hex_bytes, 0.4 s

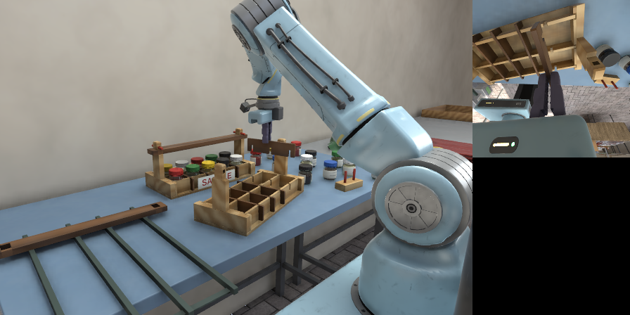R 91 210 989, 0 100 0, 55 0 84, 5. Base. Camera 383, 0 26 97, 100 0 0

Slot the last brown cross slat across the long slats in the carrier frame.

7F5800B1C7F67F67E5FFF800800800
